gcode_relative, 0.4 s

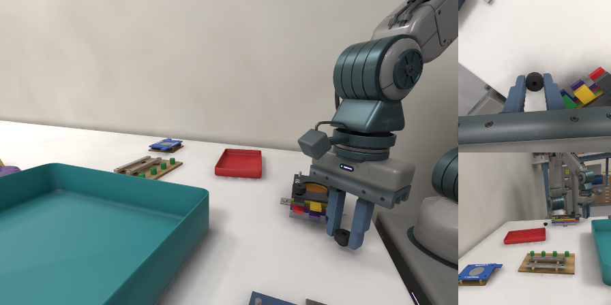R 330 205 32, -1 0 -100, 75 -66 -1, 24. Base. Camera 416 521 231, 28 -92 -28, -96 -29 2

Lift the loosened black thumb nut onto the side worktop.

G91 G1 X0.6 Y0.2 Z-8.2 A0.1 B-0.1 C-7.5 S38.6
